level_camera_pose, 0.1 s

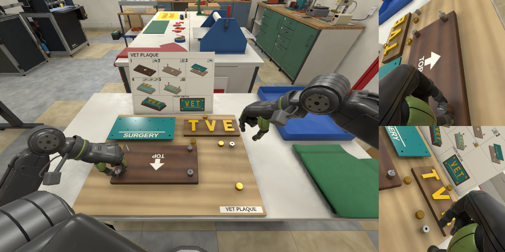R 193 363 339, 0 100 1, -57 0 82, 17, tips 15 24 124, 16 70 126, 6 43 74, -10 40 66, -21 39 60. L -242 480 265, 0 100 -1, -94 0 -35, 5, tips 16 -34 124, 15 -62 125, 6 -45 63, -10 -43 56, -22 -42 51. Base. Camera 531, 0 70 71, 100 0 0
R548591335500600501443500582017t500500500i500500500m500500500r500500500l500500500 L439620316500600499406500465005t500500500i500500500m500500500r500500500l500500500 B500500500

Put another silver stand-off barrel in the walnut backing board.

R548591335500600501443500582018 L439621316500600499406500465000t501491498i502511497l501501500
